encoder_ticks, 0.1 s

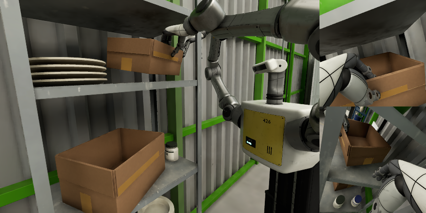R joints 15 129 61 92 129 -110 44, 293 -361 623, 8 7 -99, 100 2 8, 104, tips 9 -10 133, 25 112 135, 7 113 135, -11 113 131. L joints 128 57 -71 103 103 -33 57, 517 -122 604, 6 -68 -73, -62 55 -56, 5, tips 16 -35 134, 25 -58 135, 7 -55 135, -11 -54 131. Torso joints 886. Camera 747 580 479, -23 -96 -16, -97 24 -4
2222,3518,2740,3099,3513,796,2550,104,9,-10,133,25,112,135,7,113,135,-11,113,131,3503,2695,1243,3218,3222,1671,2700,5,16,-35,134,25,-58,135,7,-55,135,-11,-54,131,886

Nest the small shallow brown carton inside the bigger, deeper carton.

2222,3518,2740,3099,3514,796,2550,104,9,-10,133,25,112,135,7,113,135,-11,113,131,3502,2696,1243,3219,3219,1673,2702,0,17,-54,128,23,-47,131,6,-50,132,-11,-52,130,887
